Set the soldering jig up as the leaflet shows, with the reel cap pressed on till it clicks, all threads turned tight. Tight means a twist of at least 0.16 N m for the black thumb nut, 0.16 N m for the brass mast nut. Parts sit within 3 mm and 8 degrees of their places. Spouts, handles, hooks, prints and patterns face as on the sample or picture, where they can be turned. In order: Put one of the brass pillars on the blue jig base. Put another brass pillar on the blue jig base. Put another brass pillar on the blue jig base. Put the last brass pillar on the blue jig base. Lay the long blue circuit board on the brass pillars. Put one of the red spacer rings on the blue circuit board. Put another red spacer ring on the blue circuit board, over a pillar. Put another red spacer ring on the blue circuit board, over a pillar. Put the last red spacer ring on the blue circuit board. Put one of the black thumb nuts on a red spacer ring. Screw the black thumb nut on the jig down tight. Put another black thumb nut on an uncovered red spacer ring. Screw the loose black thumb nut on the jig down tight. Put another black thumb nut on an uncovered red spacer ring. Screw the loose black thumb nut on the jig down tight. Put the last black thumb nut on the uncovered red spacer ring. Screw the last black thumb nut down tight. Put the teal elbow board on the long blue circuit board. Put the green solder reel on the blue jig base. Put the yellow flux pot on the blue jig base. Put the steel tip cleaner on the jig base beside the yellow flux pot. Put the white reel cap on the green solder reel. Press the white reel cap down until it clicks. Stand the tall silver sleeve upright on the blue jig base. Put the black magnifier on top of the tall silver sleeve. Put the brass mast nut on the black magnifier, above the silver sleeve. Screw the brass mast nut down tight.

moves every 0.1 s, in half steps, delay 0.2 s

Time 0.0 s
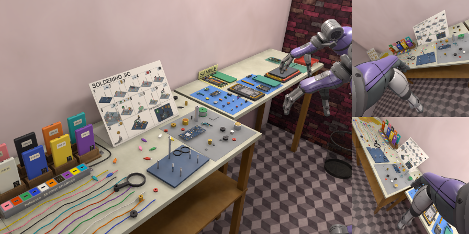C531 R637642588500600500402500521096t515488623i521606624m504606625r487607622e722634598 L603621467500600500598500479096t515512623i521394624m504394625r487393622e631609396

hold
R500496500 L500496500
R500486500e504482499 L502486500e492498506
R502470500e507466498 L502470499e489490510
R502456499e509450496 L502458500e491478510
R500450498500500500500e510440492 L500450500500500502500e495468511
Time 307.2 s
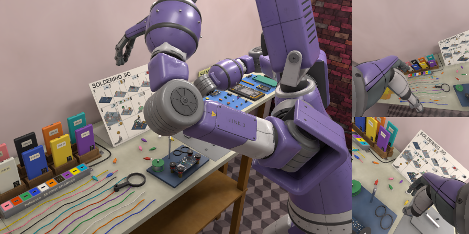C531 R508685549500600500417500555041t515519625i524575625m506575626r490540566e592622574 L481582460500600500594500467096t515512623i521394624m504394625r487393622e501578390

R515528584502538500500
R513532585502538500500
R507532584502538500500
R504534585500538500500e486506497
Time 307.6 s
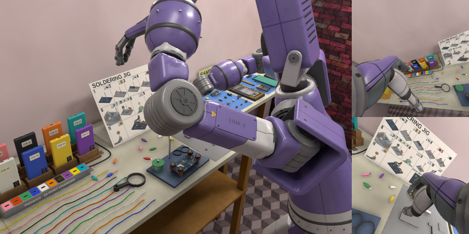C531 R512691568500600500438500579041t515519625i524575625m506575626r490540566e596623574 L481582460500600500594500467096t515512623i521394624m504394625r487393622e501578390

R498534584500538500500e478506497
R495536583502538500500
R493538570502534500500
R492530552502526500500
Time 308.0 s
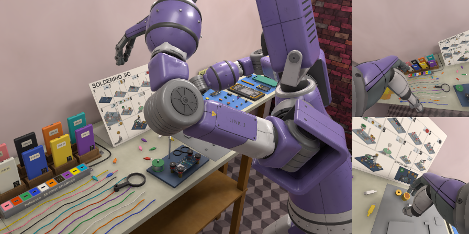C531 R512698584501600500459501591041t515519625i524575625m506575626r490540566e594624574 L481582460500600500594500467096t515512623i521394624m504394625r487393622e501578390

R495522532500516500500
R497512514500508500500
hold
hold
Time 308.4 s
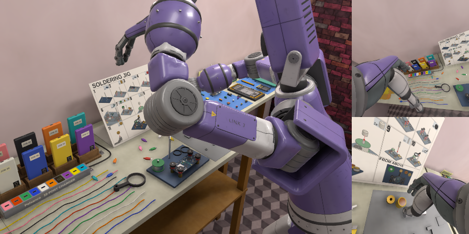C531 R511703593501600500474501597041t515519625i524575625m506575626r490540566e589628572 L481582460500600500594500467096t515512623i521394624m504394625r487393622e501578390

hold
R496512499
R490526498
R491532496
R495530497t500503500i500498500m500497500
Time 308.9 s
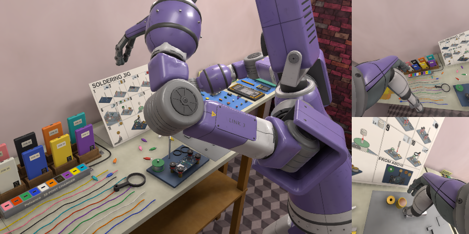C531 R511704593500600500475500597041t515519625i524575625m506575626r490540566e588628572 L481582460500600500594500467096t515512623i521394624m504394625r487393622e501578390

R498526500t500509500i500492500m500491500
R500522500t500502500i500497501m500498500
R500514500t500507499i499497500m500497499r500500499
R500506500t500502500i500498500m500497500r499500500
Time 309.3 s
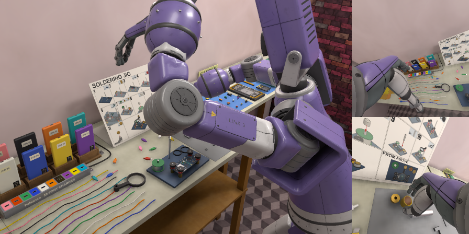C531 R509710593500600500475500597036t515522625i524573625m506572626r490540566e585631571 L481582460500600500594500467096t515512623i521394624m504394625r487393622e501578390

Rt500504500i500494500m500495500r500500501
Rt500503500m500495500r500500501
Rt500502500i500494500m500495500
Rt500501500i500497500m500499500
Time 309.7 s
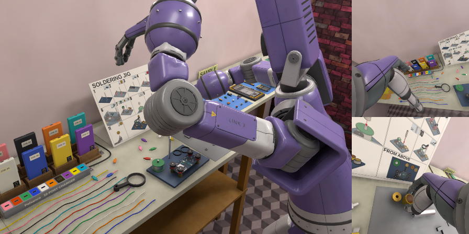C531 R509712593501600500475500597027t515526624i524568626m506567625r490540566e585632570 L481582460500600500594500467096t515512623i521394624m504394625r487393622e501578390

Rt501509498i499495499m500497499r500500498
Rt501518495i499492497m500494497r500500497
R500496500t502522493i498489496m500491496
R500478500500498500500r500500497
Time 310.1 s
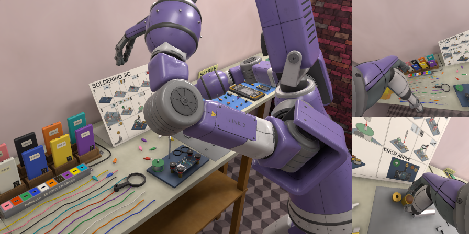C531 R509712593500600500475500597025t515526625i524566626m506565626r490540566e585632570 L481582460500600500594500467096t515512623i521394624m504394625r487393622e501578390

R499462494500494500500t502521494i498488497m499491497r500500497
R496462472500482500500
R494472447500468500500r500500497e519480509
R493484435500462500500e517484506
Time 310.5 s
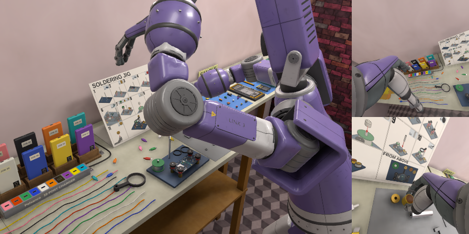C531 R509708592500600500473500596022t515528624i524565626m506564625r490540562e586631571 L481582460500600500594500467096t515512623i521394624m504394625r487393622e501578390

R495492433500460500500m500491496r500501497e515490506
R496496429500460500500
R495496433500460500500
R496496431498460500500r500501498
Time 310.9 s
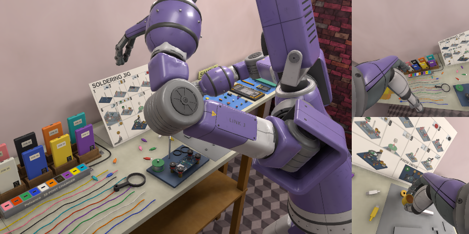C531 R508704580500600500450500587022t515528624i524566626m506564625r490541559e590628572 L481582460500600500594500467096t515512623i521394624m504394625r487393622e501578390

R498498432498460500500
R498498432498460500500
R498500432500460500500
R500500432500462500500
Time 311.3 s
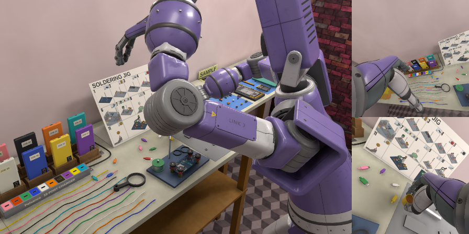C531 R507703564500600500425500566022t515528624i524565626m506564625r490542557e592628573 L481582460500600500594500467096t515512623i521394624m504394625r487393622e501578390

R500500432500460500500e496492501
R500500432498460500500t503521494r500501499e494494501
R500500432498460500500e492498498
R502504431498460500500
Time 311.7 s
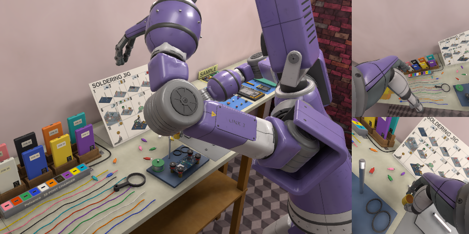C531 R507703552500600501411500546022t515528624i524565626m506564625r490542556e592627573 L481582460500600500594500467096t515512623i521394624m504394625r487393622e501578390

R503504435500462500500
R505514446500468500500
R503518464500478500500
R502514482498488500500
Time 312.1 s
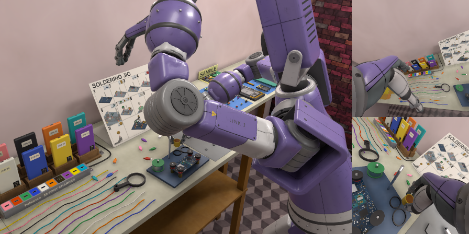C531 R507704538500600501402500519022t515528624i524565626m506564625r490543555e590628572 L481582460500600500594500467096t515512623i521394624m504394625r487393622e501578390

hold
hold
hold
hold
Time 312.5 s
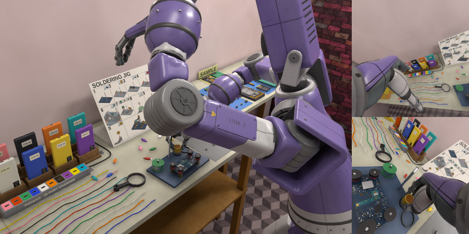C531 R508706533500600500400500509022t515528624i524565626m506564625r490543555e589629572 L481582460500600500594500467096t515512623i521394624m504394625r487393622e501578390

hold
R500502500
R500506500
R500510500
R500510500
R500508500
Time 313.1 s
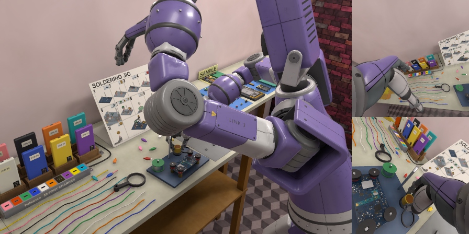C531 R508707533500600500400500509022t515528624i524565626m506564625r490543555e589629572 L481582460500600500594500467096t515512623i521394624m504394625r487393622e501578390

R500508500
R500510500
R500510500
hold
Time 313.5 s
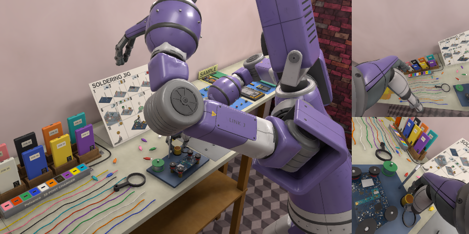C531 R508709533500600500400500509022t515528624i524565626m506564625r490543555e589630572 L481582460500600500594500467096t515512623i521394624m504394625r487393622e501578390

R500502500
R500502500
hold
hold
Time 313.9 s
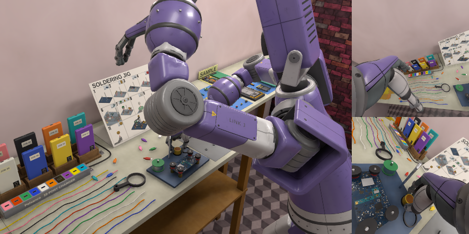C531 R508710533500600500400500509024t515526625i524566626m506565625r490543555e589631571 L481582460500600500594500467096t515512623i521394624m504394625r487393622e501578390

Rt501511497i499494498m500496498
Rt500499500i500499500m500499500
Ri500501500m500501500
Rt500499500i500502500m500502500
Rt500499500i500502500m500502500
Rt500498500i500503500m500503500
Rt500492500i500508500m500508500r500498504
Rt500494500i500506499m500507500r500499505
Rr500499506
Rr500499506
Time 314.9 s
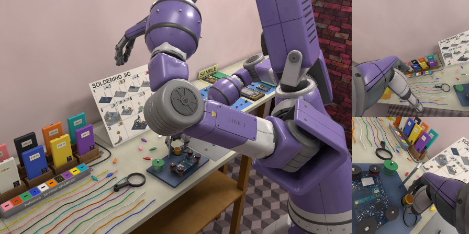C531 R508710533500600500400500509038t515520625i524574626m506572625r490542558e589631571 L481582460500600500594500467096t515512623i521394624m504394625r487393622e501578390

Rr500499505
Rr500499504
hold
hold
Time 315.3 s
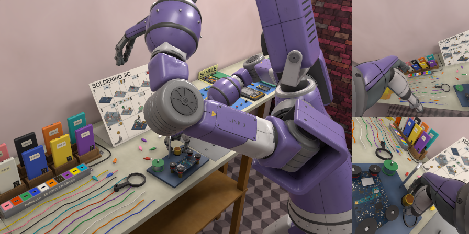C531 R508710533500600500400500509040t515519625i524574625m506574625r490541564e588631571 L481582460500600500594500467096t515512623i521394624m504394625r487393622e501578390

R502490500
R503472503
R517458514t500496500i500504500m500504500
R543458535
R569468554
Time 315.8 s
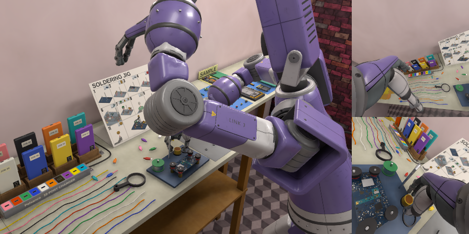C531 R508708534500600500400500509040t515519625i524574625m506574625r490540566e589630572 L481582460500600500594500467096t515512623i521394624m504394625r487393622e501578390

R584480563
R589490567500500500500
R589494567
R587498566
